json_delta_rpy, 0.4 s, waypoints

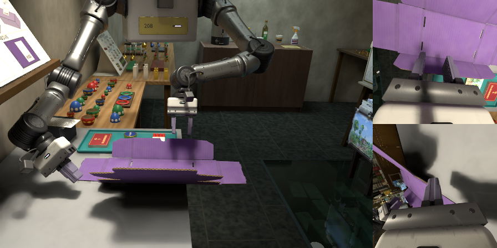R 625 -378 879, 40 63 -66, -6 -71 -71, 0. L 519 -47 934, 45 -14 -88, -29 -96 0, 40. Base. Camera 1395 -330 1340, -87 30 -38, 31 95 4

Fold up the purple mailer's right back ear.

{"right": {"position": {"x": 2.2, "y": 4.2, "z": 0.0}, "rotation": {"roll": -0.1, "pitch": 0.0, "yaw": 0.1}}, "left": {"position": {"x": 27.2, "y": -6.1, "z": -40.8}}}
